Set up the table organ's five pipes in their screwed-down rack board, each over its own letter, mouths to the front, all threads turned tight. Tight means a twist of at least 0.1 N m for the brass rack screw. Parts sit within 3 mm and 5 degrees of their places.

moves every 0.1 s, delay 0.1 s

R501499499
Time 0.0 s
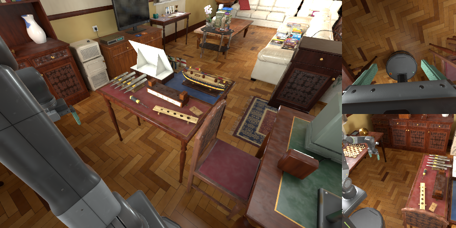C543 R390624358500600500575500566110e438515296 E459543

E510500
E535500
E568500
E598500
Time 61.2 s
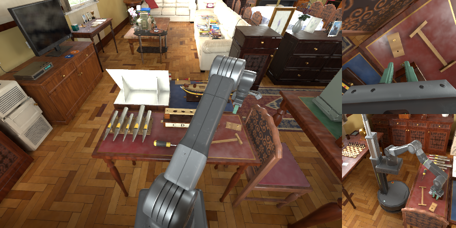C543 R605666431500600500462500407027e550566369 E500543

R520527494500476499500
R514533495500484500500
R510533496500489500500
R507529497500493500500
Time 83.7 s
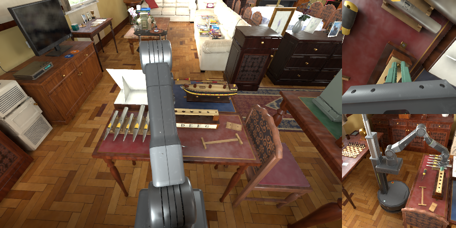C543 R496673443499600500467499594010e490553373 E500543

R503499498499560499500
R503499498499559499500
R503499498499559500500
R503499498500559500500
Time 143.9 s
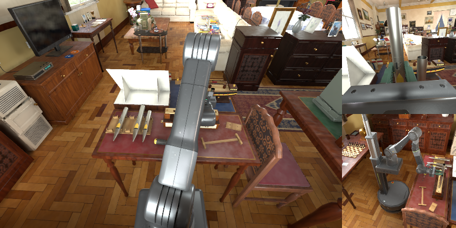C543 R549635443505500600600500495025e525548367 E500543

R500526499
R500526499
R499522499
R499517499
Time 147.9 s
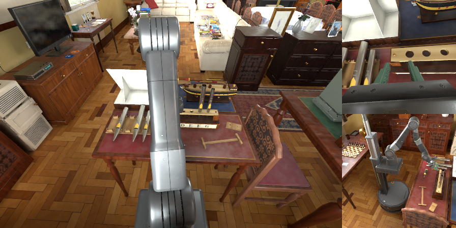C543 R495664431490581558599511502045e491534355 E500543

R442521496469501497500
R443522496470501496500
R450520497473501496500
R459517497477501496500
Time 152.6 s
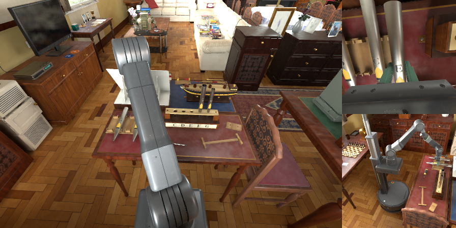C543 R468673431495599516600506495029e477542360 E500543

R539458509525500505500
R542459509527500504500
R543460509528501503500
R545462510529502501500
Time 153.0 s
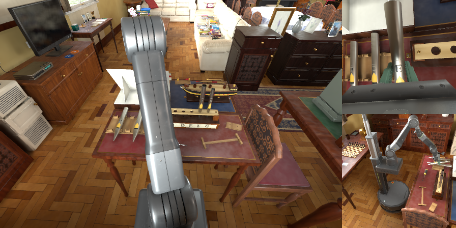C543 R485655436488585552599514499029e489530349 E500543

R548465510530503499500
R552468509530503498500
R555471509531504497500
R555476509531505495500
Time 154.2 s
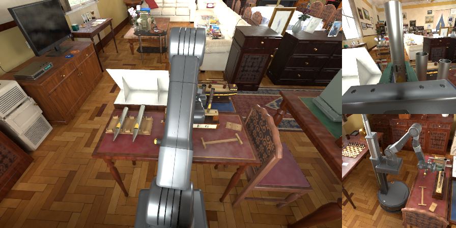C543 R536630444505500600600500495029e514542364 E500543

R499499500
R499500500
R499503499
R499508499
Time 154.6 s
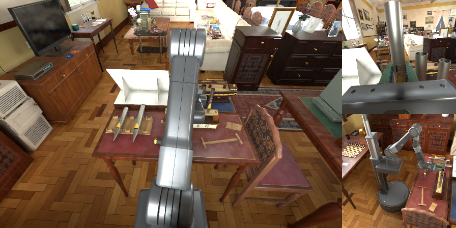C543 R536630444505500600600500495029e514543365 E500543

R499517499
R499523499
R499526499
R499526499
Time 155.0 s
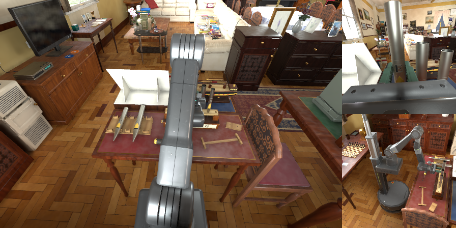C543 R536638444505500600600500495029e514551371 E500543

R500522499
R500516499
R500510499
R499505499
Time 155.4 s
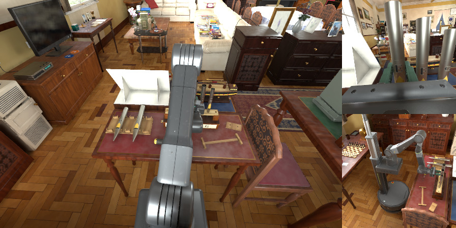C543 R536648444505500600600500495029e515558377 E500543

R499502498499500500500
R500501498498500500500
R500502498498500500500
R500503498
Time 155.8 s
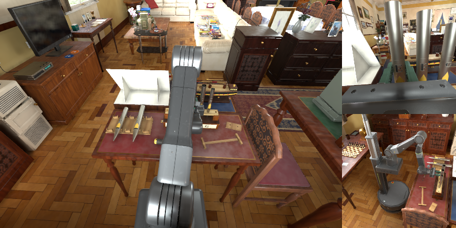C543 R536649444505501600600500495029e515558377 E500543

hold
hold
R500499499500500500500
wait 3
R499499499500500500510
R499499499500500500509
hold
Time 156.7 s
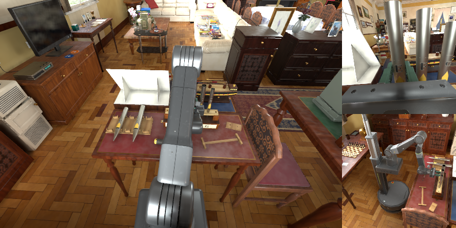C543 R536649444505502600600500495029e515558377 E500543

hold
hold
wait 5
R499499499
R499499499499500500500
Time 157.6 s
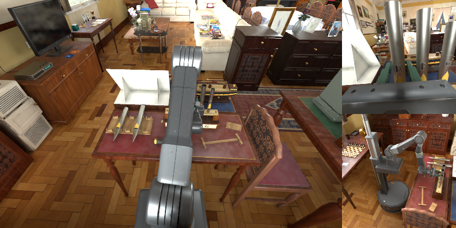C543 R536649444505502600600500495038e515558377 E500543

hold
hold
R499500499
hold
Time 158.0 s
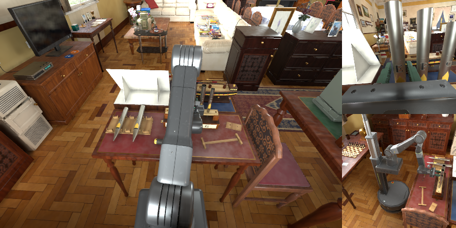C543 R535649444505503600600500495038e515558376 E500543

R499500495
R499500490500500500510
R498500483
R496500478499500500500
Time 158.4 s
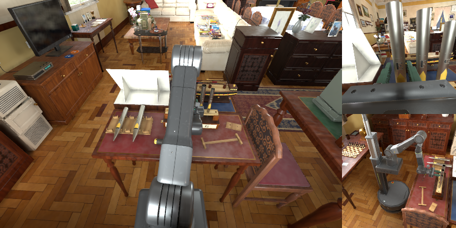C543 R535650440505503600600500495047e515558376 E500543

R488500477496498501500
R477502479491496503500
R463504486486495505500
R451506495481493506500
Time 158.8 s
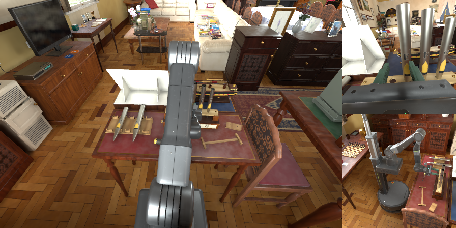C543 R525651432500516599600504500048e509551372 E500543

R444508500478492506500
R441508502477492506500
R439508502477493505500
R440509502477494504500
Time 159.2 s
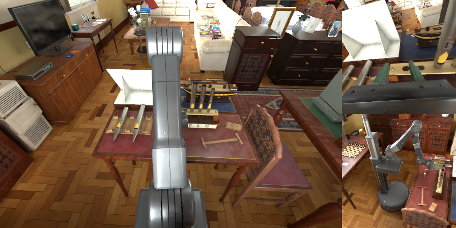C543 R499655433486547587599514508048e494538360 E500543

R440510501477494503500
R441511500477495502500
R443512500477497500500
R443512500478497499500
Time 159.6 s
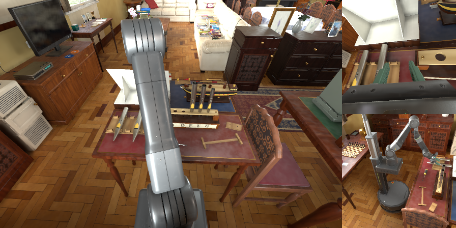C543 R473660434480573565598520508048e481535354 E500543

R443513500478498498500
R444514499478499497500
R444516498479500495500
R445516499479501495500
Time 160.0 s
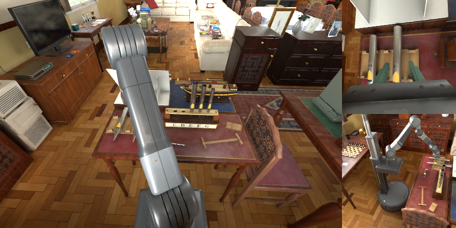C543 R448667434483591537599517503048e468541355 E500543

R448516500480502494500
R449515500481502493500
R454514500484502493500
R461512500487502493500
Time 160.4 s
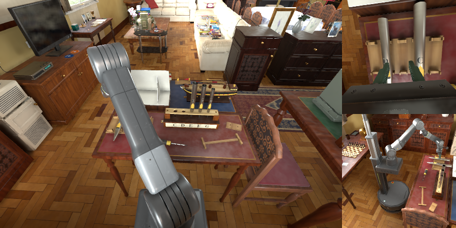C543 R425674434494599511600506496048e454556361 E500543

R473508500491501495500
R483505499494501498500
R492502499497501499500
hold
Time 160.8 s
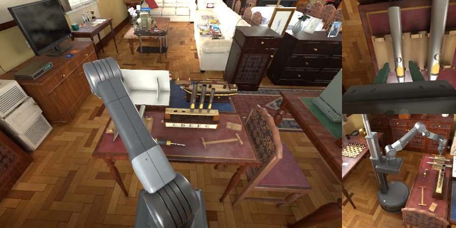C543 R417677434500600500600500494048e447565364 E500543

hold
hold
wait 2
R502499500
hold
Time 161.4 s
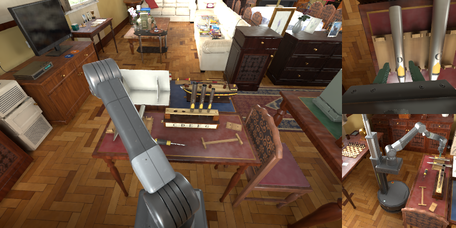C543 R417677435500600500600500494048e447566364 E500543

hold
hold
R501504499
R501511498
R501521498
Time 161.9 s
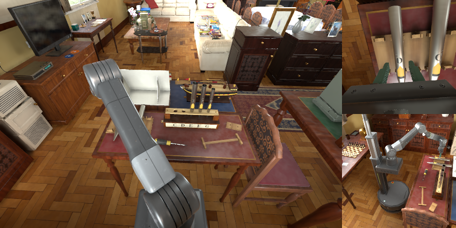C543 R417680434500600500600500494048e447567365 E500543

R501528499
R502529499
R501524499
R501516499
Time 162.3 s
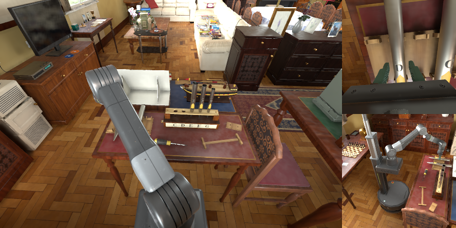C543 R417692434500600500600500494048e445574368 E500543

R501508499
R501502499
R501500499
R501499499500500500460
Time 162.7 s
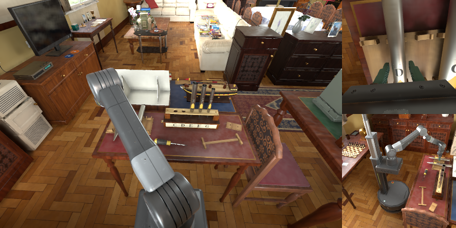C543 R417694434500600500600500494048e444576368 E500543

R501499499500500500460
R501499499500500500460
hold
hold
R501499499500500501467
